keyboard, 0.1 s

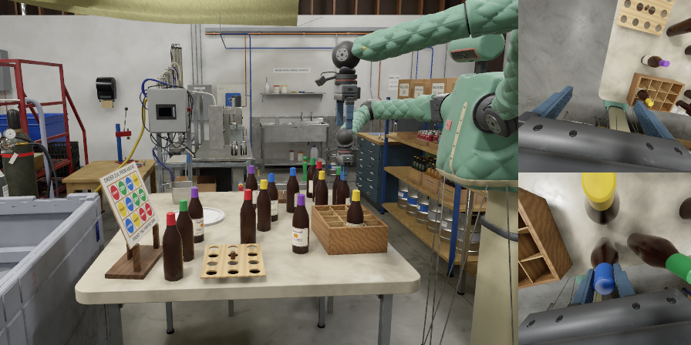R 422 457 2084, 0 100 0, -8 0 100, 33. L 268 120 1349, 0 100 0, -4 0 100, 110. Base. Camera 667, 0 20 98, 100 1 0

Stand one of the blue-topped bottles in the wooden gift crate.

R> r4 s1 x32
